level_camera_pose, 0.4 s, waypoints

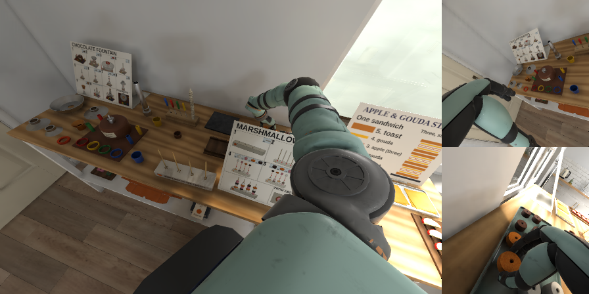R 296 571 611, 8 97 24, 95 0 -31, 31, tips 13 17 104, 18 60 105, 4 61 105. L -345 88 118, 0 100 0, 62 0 -78, 81, tips 13 10 103, 18 -89 104, 3 -90 105. Base. Head -39 47. Camera 607, 5 78 63, 100 -6 0
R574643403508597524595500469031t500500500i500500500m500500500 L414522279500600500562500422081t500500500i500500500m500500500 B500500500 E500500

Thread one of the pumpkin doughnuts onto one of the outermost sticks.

R555636406506597525597500474014t501507499i500493499m500497499
